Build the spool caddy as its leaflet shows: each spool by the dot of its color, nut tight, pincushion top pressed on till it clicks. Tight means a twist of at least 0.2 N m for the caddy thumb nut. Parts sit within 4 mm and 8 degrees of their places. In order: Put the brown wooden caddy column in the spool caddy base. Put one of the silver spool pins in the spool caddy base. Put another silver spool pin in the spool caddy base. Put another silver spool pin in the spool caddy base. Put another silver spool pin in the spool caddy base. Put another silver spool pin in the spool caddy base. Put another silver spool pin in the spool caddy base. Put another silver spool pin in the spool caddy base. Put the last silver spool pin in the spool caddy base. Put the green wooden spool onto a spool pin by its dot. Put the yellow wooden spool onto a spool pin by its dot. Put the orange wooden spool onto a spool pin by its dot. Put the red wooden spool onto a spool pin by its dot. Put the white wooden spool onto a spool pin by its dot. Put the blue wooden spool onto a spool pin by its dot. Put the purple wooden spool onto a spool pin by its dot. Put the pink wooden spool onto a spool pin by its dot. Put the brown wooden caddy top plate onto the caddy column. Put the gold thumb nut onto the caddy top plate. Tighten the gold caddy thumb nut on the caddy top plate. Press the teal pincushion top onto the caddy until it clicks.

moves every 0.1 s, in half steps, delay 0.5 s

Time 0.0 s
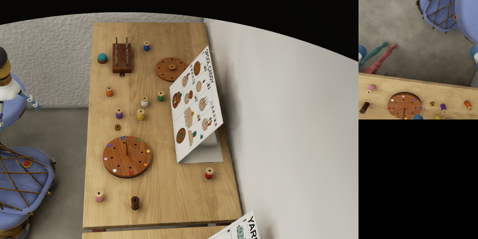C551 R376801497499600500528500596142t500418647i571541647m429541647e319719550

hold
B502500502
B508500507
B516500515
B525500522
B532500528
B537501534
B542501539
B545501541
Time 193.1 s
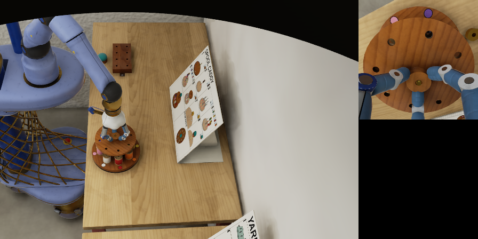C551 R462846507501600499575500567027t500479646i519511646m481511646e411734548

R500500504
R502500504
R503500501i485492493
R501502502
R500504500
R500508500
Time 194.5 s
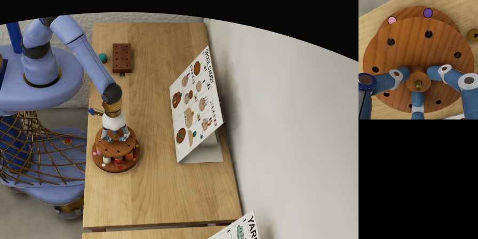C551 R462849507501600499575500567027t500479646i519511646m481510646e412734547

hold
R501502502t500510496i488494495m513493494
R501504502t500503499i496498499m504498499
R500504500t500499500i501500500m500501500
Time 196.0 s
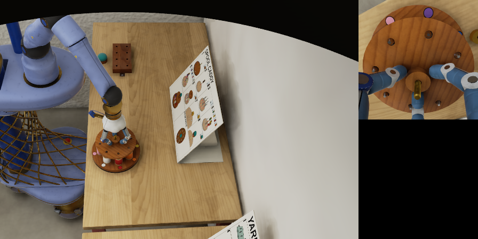C551 R462852507501600499575500567037t500474647i523512646m477513647e414736546

R499468532501522502500
R499474537501524502500
R499480532503516501500
R498486523
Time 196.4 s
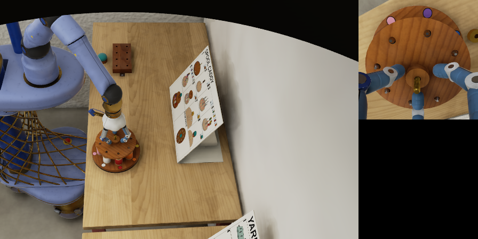C551 R462849507501600499575500567043t500471647i527516647m475514647e412734547

R499494512501502502500
R500498504
hold
hold
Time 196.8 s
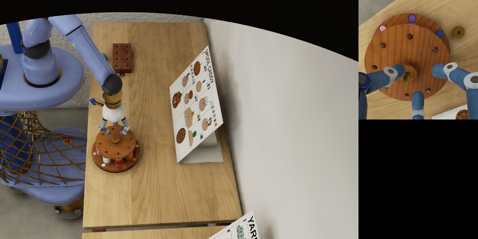C551 R462842513500600499583500556042t500471647i526515646m475514647e410731553

Rt500497501i502501501m498502501
Rt500485504i513507504m487508503
Rt500469505i529517505m470517504
Rt500456500i539523500m462522500
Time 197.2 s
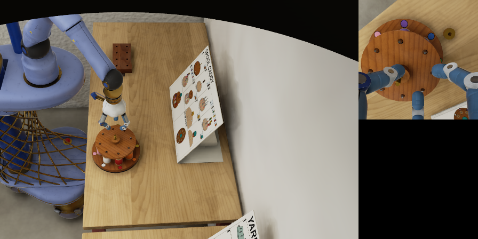C551 R462841517500600500585500553042t500471647i526515646m475514647e409729555

Rt500463496i533519496m466519496
Rm480512495
Rt500491497
hold
hold
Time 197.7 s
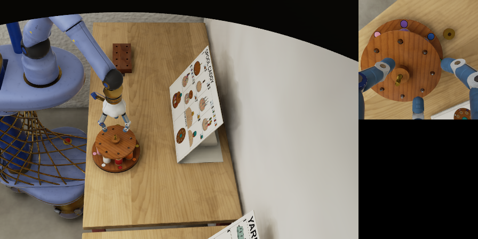C551 R462841517500600500585500553087t500448652i545526652m456525651e409729555

hold
R500498504t500511500i496498500m505497500
R501498511t500513500i491495500m510494500
R499500516t500512500i491495500m510494500
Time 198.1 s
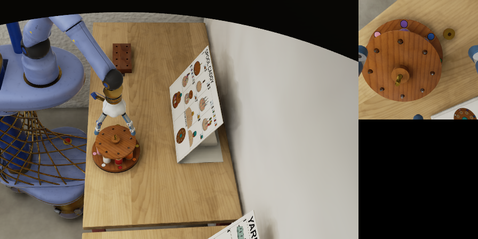C551 R462841517500600500585500553142t500419647i570540647m430541647e409729555

R498502519t500507499i491495499m509495499
R498502521t500506500i491495500m509495500
R498502526t500505500i491495500m510494500
R499504530t500505500i490494500m510494500
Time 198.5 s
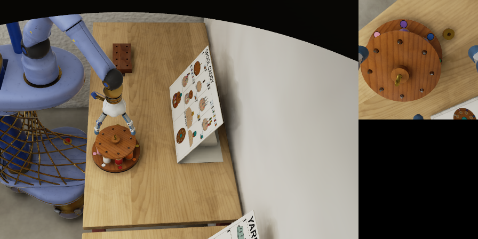C551 R462840517500600500585500553139t500424647i568539647m432539647e409729555

R499506530t500506500i491495500m510494500
R498510530t500507500i491495500m510494500
R498514530t500508500i490494500m510494499
R498516528t500508500i490494498m510494495
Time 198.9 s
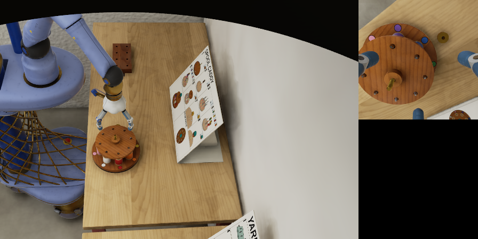C551 R461841522500600500585500553113t500435647i556532647m445532647e408728557

R499516525t500508500i490494493m510494490
R498520523t500508500i490494489m511494488
R498524523t500510497i490494488m510495491
R498526519t500512492i492495492m504498495
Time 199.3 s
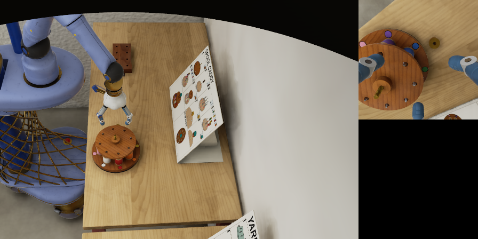C551 R461843528500600500585500553090t500443647i545526647m457525647e408727560

R497528517t500512489i497498496m503498498
R498530514t500512489i497499499
R500530513t500507497i497499499m503498499
R499534512t500500503i493496497m506496497
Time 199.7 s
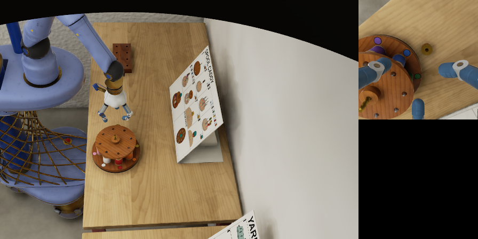C551 R461847533500600500585500553062t500453647i531518639m471517636e409728561

R498534510t500496503i500499500m501500500
R499532507t500501497i501501501m498501501
R500530504t500504495
R499528503t500501498i499500500m501500500
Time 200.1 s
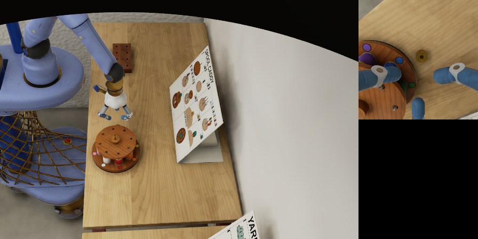C551 R461853537500600500585500553044t500469634i526515633m475515633e412729560

R499524503t500502498i495497497m506497497
R498522501i501500500m499500500
R500520500t500502499m498501501
R500516500
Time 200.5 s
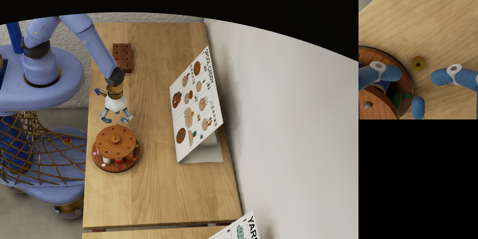C551 R461860539500600500585500553041t500468635i524514632m476514632e416732559

R501512502
R501510502
R500508500
hold
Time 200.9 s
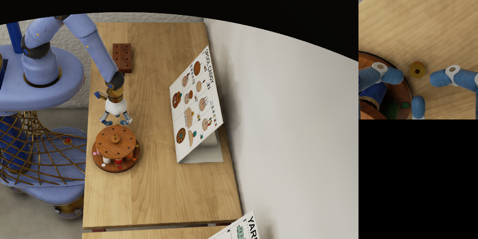C551 R460865539500600500585500553037t500471633i522513632m478513631e420734557

hold
hold
R499512498
R499524498
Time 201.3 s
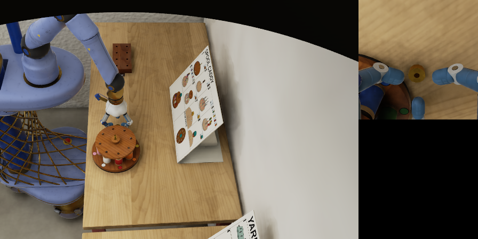C551 R461868539500600500585500553040t500472633i524514633m476514633e422736556

R501530497
R501530497t500503500i498499500m502499500
R499524498t500506500i496498500m504497500
R500518500
R500508500t500504500i496498500m504497500
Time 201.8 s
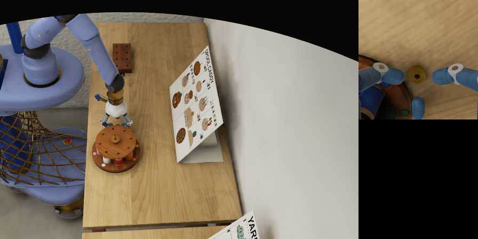C551 R460869539500600500585500553040t500472633i524514633m476514633e423737555

Rt500503500i496497500m505498500
Ri496498500m504498500
Rt500503500i496498500m504498500
Rt500503500i496498500m504498500
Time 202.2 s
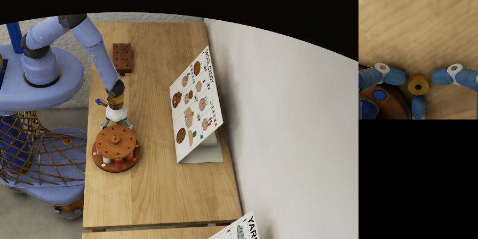C551 R460876539500600500585500553036t500474633i523513633m477513633e427740553

R500498500t500504500i501500500m500501500
R500480500500498500500t500500499i497498498m503498498
R500460500500494500500t500502497i494497496m506496496
R500440500500482500500t500504496i490495494m509494494
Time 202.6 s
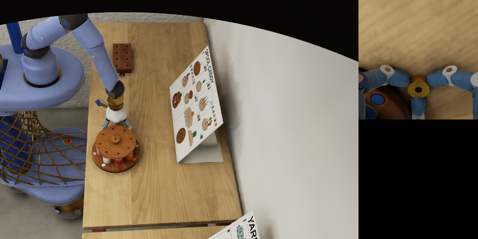C551 R460876539500600500585500553026t500479633i518511632m482510633e427741553

R501430497500470500500i492496495m508496495
R501430493500464500500i493496496
R500438491500464500500
R501444488500462500500
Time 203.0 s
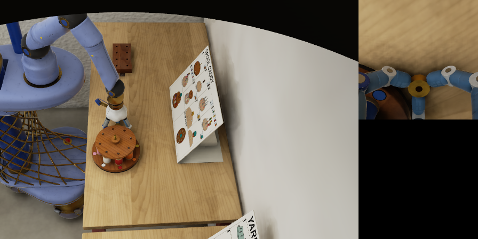C551 R461874539500600500584500554023t500480633i518510633m483510633e426740553

R502446486501462502500
R501450479501462502500
R502454474500462500500
R501460468500464500500
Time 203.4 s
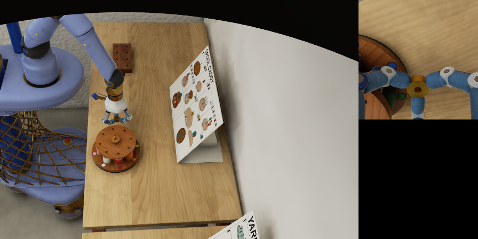C551 R460860538500600500571500571021t500481632i516509632m484508632e417733556

R502466461500462500500
R501474454500462500500
R503482449500462500500
R502488443500464500500
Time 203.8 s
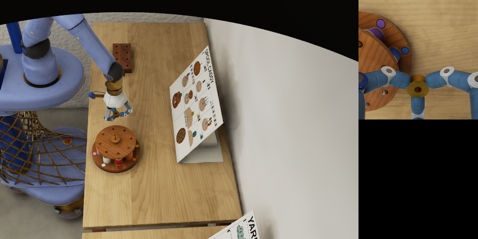C551 R461849534500600500548500588021t500481632i516509632m484509632e409729557

R502494438500464500500
R503498436500466500500
R503502436498470501500
R502510452497482499500
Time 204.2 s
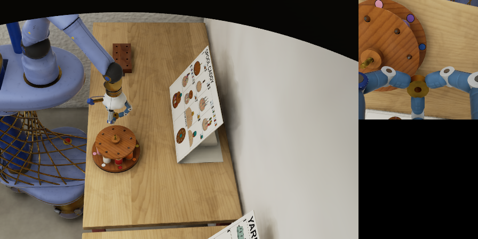C551 R461842527500600500525500597021t500481632i516509632m484509632e405728555

R502516474
R501512488
hold
hold
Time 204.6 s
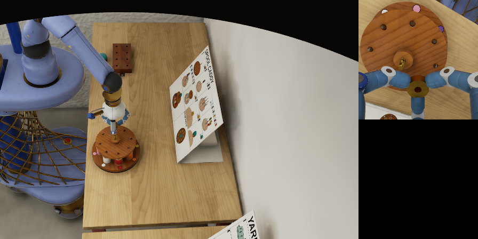C551 R461841514500600501499499600021t500481632i516509632m484509632e405731548

hold
R502508504
R502516504502500499500
R503516501
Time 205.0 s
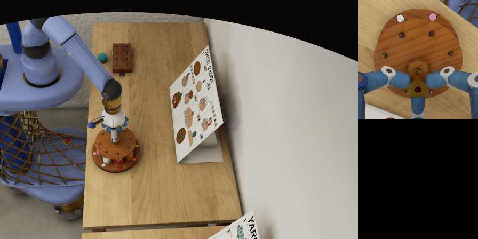C551 R462843507500600500491500600021t500481632i516509632m484509632e406734543

R500512500
R501508502
R500508500
hold
hold
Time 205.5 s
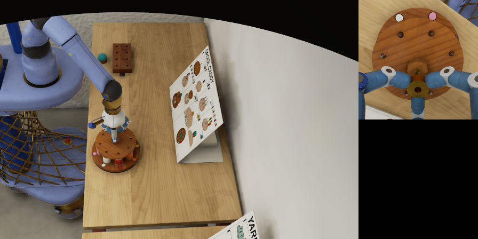C551 R462845507500600500491500600021t500481632i516509632m484509632e406734543

hold
R500504500500484500500
R500508500499468498500
R500508500499462498500
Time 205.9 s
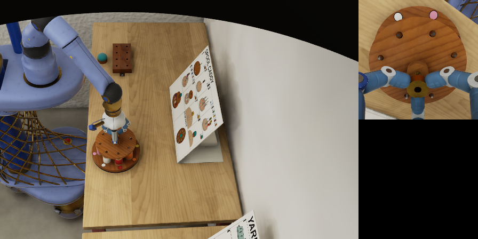C551 R462847507501600501491499600021t500481632i516509632m484509632e407735541

R500508500500460500500
R500510500500460500500
R500508500498462501500
R500506500498462501500
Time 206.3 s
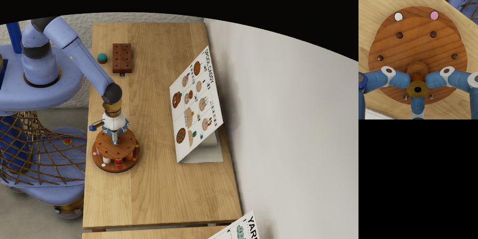C551 R462848507501600501487499599021t500481632i516509632m484509632e407736541

R500506500500462500500
R499506498499462498500
R499504498499464498500
R500502500500478500500
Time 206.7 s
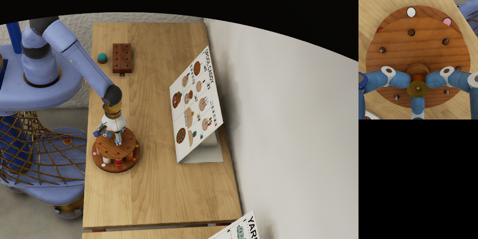C551 R462850507501600501459500591021t500481632i516509632m484509632e406737538

R500502500500492500500
hold
Rt500504498i494494496m509498495
R500502500500508500500
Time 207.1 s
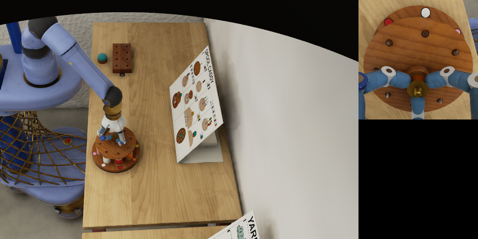C551 R462851507500600501438500578021t500481632i516509632m484508632e405738536

R500502500501546502500
R500502500503588501500
R500502500502608499500
R499502498500614500500
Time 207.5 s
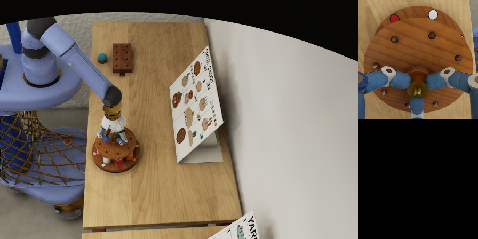C551 R462852507501600500427501569021t500481631i515510631m483508632e405738535

R499502498501616502500
R499502498503614501500
R497502499503614501500
R498502501503614501500t500504499i493497496m507495496
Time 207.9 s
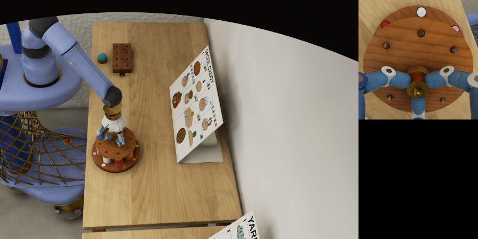C551 R462852507501600500444500583021t500481631i517508631m485509631e407738537

R498502501503614501500
R497502499500614500500
R497502499501614502500
R498502501503614501500
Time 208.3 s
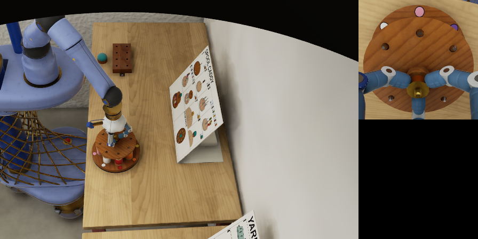C551 R462852507501600500533500594021t500481631i517508631m485510631e411736542

R498502501502614499500
R498502501502614499500
R498502501503614501500
R500502500503614501500
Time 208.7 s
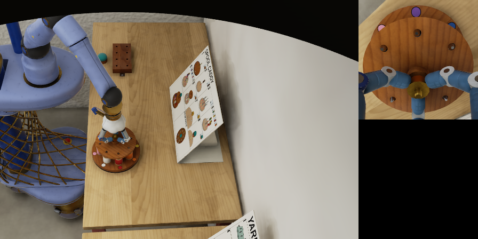C551 R462852507501600500592499539021t500481631i517509631m484509631e415736547

R500502500500616500500
R500502500500616500500
R500502500500614500500
R500502500502614499500
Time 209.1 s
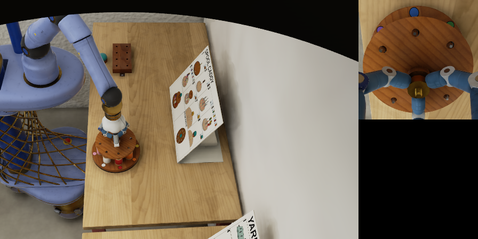C551 R462852507501600500591499459021t500481632i517509631m484509631e419736552

R500502500502614499500
R500502500501614502500
R500502500501614502500
R500502500500614500500
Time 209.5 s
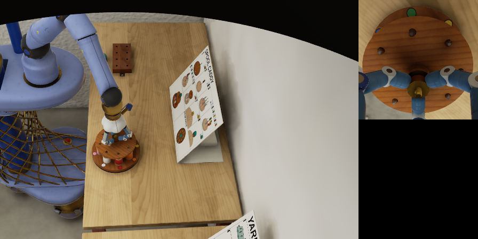C551 R462852507501600500530500405021t500481632i517509631m485509631e424737557

R500502500500616500500
R499502498500614500500
R501502497500612500500
R499502498502614499500
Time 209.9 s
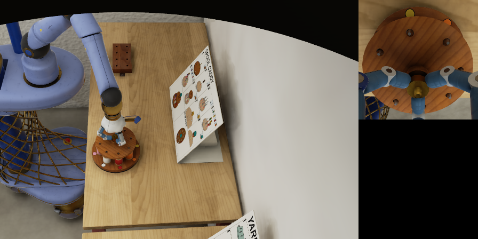C551 R462852507501600501451501413021t500481632i517509631m485509631e429739562

R499502498502614499500
R499502498500614500500
R499502498501614502500
R499502498503606501500t500503498i495498498m505496497
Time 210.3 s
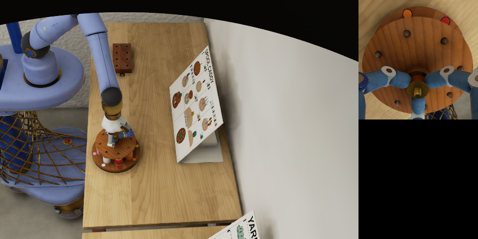C551 R462852507501600500402501479021t500481632i517508631m484509631e434742567

R499502498500568500500t500501499i498499499m502499499
R499502498500530500500t500499500i501500500m500501500
Rt500498500i501500500m499501500
R499502498501490502500t500498500i502501500
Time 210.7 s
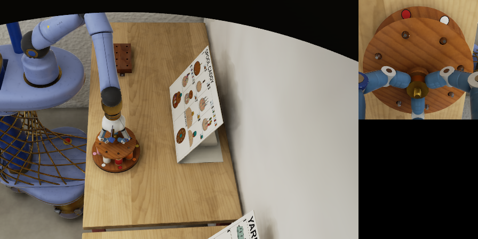C551 R462852507501600500418501557021t500481632i516509631m484509632e440746572

R499502498500452500500t500497500i502501500m498500500
R499500498500414500500i502501500m499501500
R500498500500396500500
R500498500498390501500m500501499
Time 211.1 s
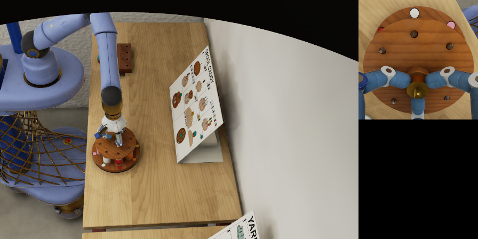C551 R462852507501600500458500591023t500480632i517509631m483509632e443749576

R500498500497392499500m499500499
R500498500499392498500m499500500
R500498500500392500500i501501501m499501501
R500500500500390500500t500500501
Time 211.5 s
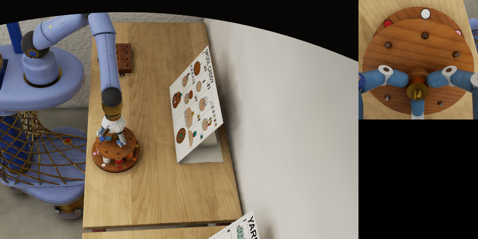C551 R462852507501600501431500573028t500477632i519510631m481510632e441747573

R500500500500392500500
R500498500500392500500
R500498500497390499500
R501500502499392498500
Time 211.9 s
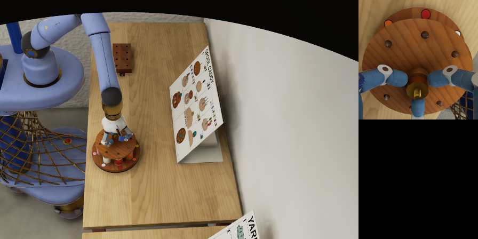C551 R462852507501600500400501501029t500476632i519511632m480511632e436743568

R500500500500392500500
R500498500500392500500
R500498500498392501500
R500498500498390501500
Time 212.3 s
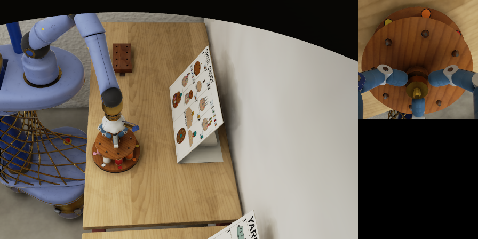C551 R462852507500600501430501429031t500476633i520511632m480512632e431740563

R500500500500392500500
R500500500500394500500
R500500500500392500500
R500498500500392500500
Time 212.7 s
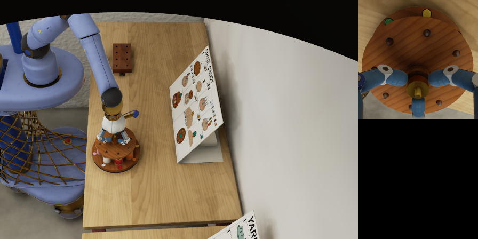C551 R462852507501600500492501400031t500476633i520511632m480512632e426738558

R500498500500390500500
R500500500499392498500
R500500500499392498500
R500498500498392501500
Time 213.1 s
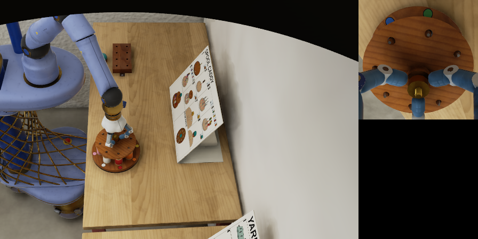C551 R462852507501600500567500425031t500476633i520511632m480512632e421736554

R500498500498392501500
R501500502500392500500
R498500501499394498500
R498500501499394498500
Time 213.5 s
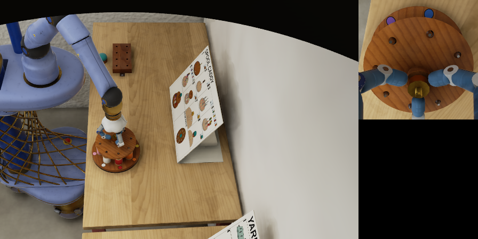C551 R462852507501600500600499506031t500476633i520511632m480512632e417736549

R500498500497392499500
R500500500498392501500
R500500500500390500500
R500498500499392498500t500503500i498499500m502499500
